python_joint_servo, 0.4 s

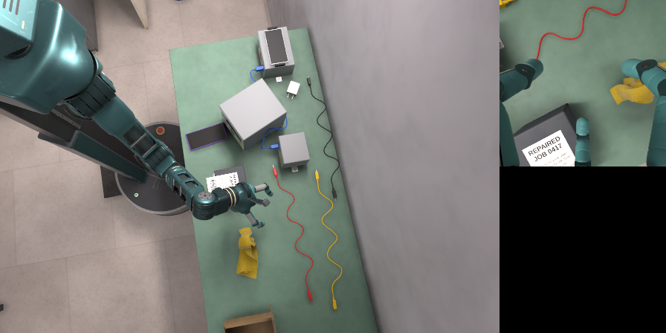R joints 27 16 108 52 -90 97, 586 -111 146, 50 -3 -87, -42 -88 -22, 100, tips 0 -59 152, 50 29 153, -50 29 153. Torso joints 706. Base. Camera 586 -197 1253, -6 19 -98, 96 29 0
arm.servo_j([0.478, 0.275, 1.887, 0.916, -1.565, 1.692])
arm.gripper.move(0.100)
arm.move_thumb(0.000, -0.059, 0.152)
arm.move_index(0.050, 0.029, 0.153)
arm.move_middle(-0.050, 0.029, 0.153)
torso.move(0.706)
base.move(0.000, 0.000, 0.000)

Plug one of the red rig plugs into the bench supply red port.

arm.servo_j([0.519, 0.255, 1.870, 0.975, -1.465, 1.915])
arm.move_middle(-0.051, 0.029, 0.153)
